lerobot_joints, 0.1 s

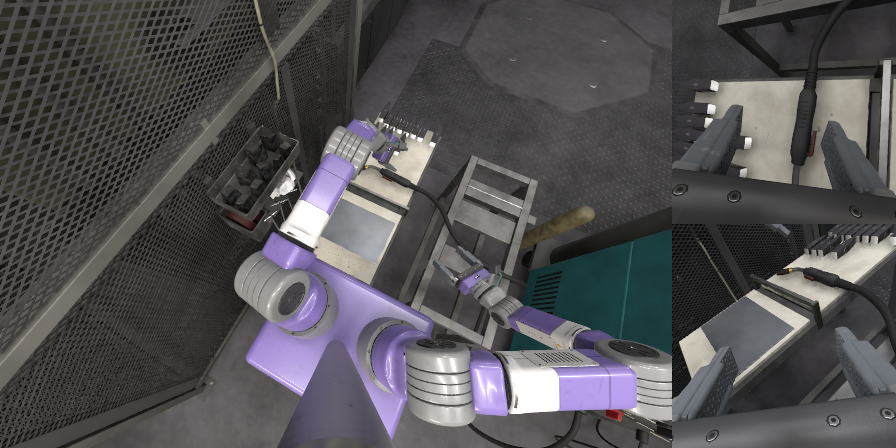R joints 61 62 14 110 62 44 11, 388 -208 206, 49 80 -36, 82 -56 -14, 94. L joints -6 78 -31 60 74 42 22, 666 95 215, 38 -52 -76, -88 5 -47, 76. Torso joints 147. Camera 20 26 1072, 32 17 -93, 46 -89 0
{"right_j1.pos": 60.5, "right_j2.pos": 62.2, "right_j3.pos": 13.5, "right_j4.pos": 110.5, "right_j5.pos": 62.3, "right_j6.pos": 44.3, "right_j7.pos": 11.5, "right_grip.pos": 100, "left_j1.pos": -5.5, "left_j2.pos": 78.3, "left_j3.pos": -30.5, "left_j4.pos": 59.9, "left_j5.pos": 74.3, "left_j6.pos": 42.4, "left_j7.pos": 21.9, "left_grip.pos": 81, "t1.pos": 146.9}

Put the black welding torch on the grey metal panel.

{"right_j1.pos": 60.5, "right_j2.pos": 62.2, "right_j3.pos": 13.5, "right_j4.pos": 110.5, "right_j5.pos": 62.4, "right_j6.pos": 44.3, "right_j7.pos": 11.4, "right_grip.pos": 100, "left_j1.pos": -5.4, "left_j2.pos": 78.2, "left_j3.pos": -30.2, "left_j4.pos": 59.9, "left_j5.pos": 74.0, "left_j6.pos": 42.3, "left_j7.pos": 21.9, "left_grip.pos": 81, "t1.pos": 123.9}
